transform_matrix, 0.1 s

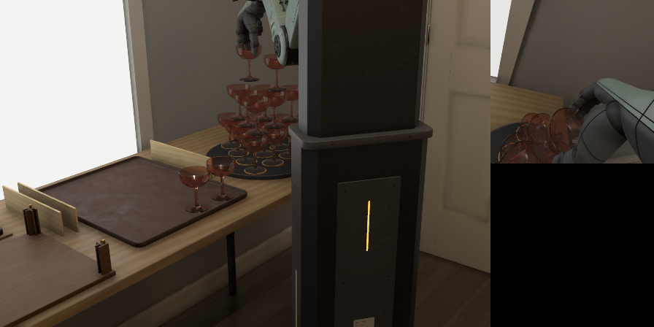R 744 29 1147, 0 0 -100, 99 11 0, 76, tips 20 7 149, 31 103 150, 8 101 150, -14 52 67. Camera -1223 453 1509, 92 -19 -35, -21 -98 -3
matrix: -0.105 0.994 0.001 0.744 0.994 0.105 -0.004 0.029 -0.004 0.001 -1.000 1.147; gripper: 0.076; thumb: 0.020 0.007 0.149; index: 0.031 0.103 0.150; middle: 0.008 0.101 0.150; ring: -0.014 0.052 0.067

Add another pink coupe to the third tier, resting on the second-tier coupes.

matrix: -0.105 0.994 0.002 0.743 0.994 0.105 -0.004 0.029 -0.004 0.002 -1.000 1.143; gripper: 0.061; thumb: 0.021 0.021 0.149; index: 0.031 0.096 0.150; middle: 0.008 0.095 0.149
